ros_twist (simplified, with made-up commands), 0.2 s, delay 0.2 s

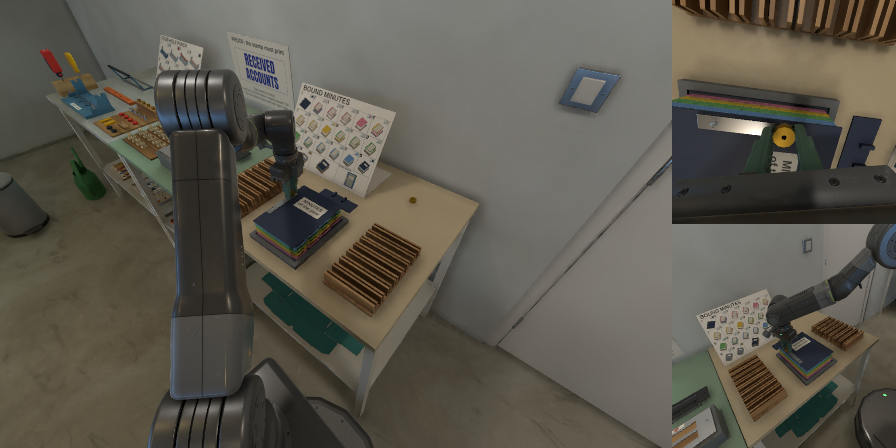R 509 -464 875, 0 0 -100, 33 -95 0, 24. Base. Head -44 45. Camera -110 -59 1462, 50 -49 -71, -70 -72 0

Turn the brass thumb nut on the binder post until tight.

twist: {linear: {x: 0.000, y: 0.000, z: 0.000}, angular: {x: -0.01, y: -0.01, z: -0.02}}
gripper: {position: 0.034}
cmd_vel: {linear: {x: 0.000, y: 0.000}, angular: {z: 0.00}}
head: {pan: 0.00, tilt: 0.00}
